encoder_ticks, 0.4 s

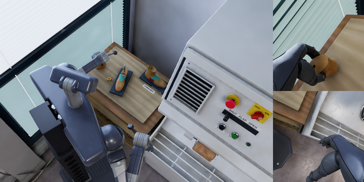R joints 102 69 -83 144 75 -101 38, 223 -270 238, -42 0 -91, 91 0 -42, 96, tips 15 -12 123, 21 106 124, 4 106 125, -13 107 122, -28 104 102. L joints 77 34 -73 89 -4 -91 77, 425 480 75, 0 0 -100, -15 -99 0, 40, tips 15 -20 124, 23 -75 125, 6 -74 125, -10 -40 59, -21 -39 53. Torso joints 585. Base. Camera -112 -570 1666, 33 38 -86, 81 -59 6
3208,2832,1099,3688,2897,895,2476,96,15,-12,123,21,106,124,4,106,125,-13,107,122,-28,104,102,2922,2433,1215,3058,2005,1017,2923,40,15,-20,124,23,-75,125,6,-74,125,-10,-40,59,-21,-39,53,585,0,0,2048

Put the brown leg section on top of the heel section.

3209,2831,1098,3688,2897,895,2475,96,15,-12,123,21,106,124,4,106,125,-13,107,122,-28,104,102,2949,2435,1198,3103,2023,1034,2855,25,16,-40,119,22,-63,123,6,-63,122,-11,-42,57,-21,-40,52,585,0,0,2048
